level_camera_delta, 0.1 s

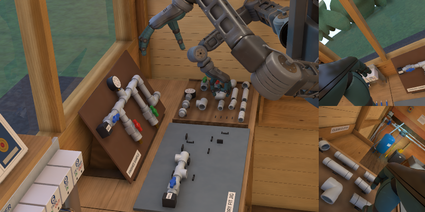R 227 1024 1992, 0 100 0, 97 0 -23, 27, tips 15 18 124, 15 75 125, 6 44 74, -10 40 66. L -16 554 1399, 0 100 0, 100 0 10, 96, tips 15 12 123, 21 -106 124, 4 -106 125, -13 -107 122. Base. Camera 1107, -2 47 88, 100 5 0

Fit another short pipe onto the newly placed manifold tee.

R500504500500500500499t500500500i500500500m500500500r500500500 L500500500 B500500500
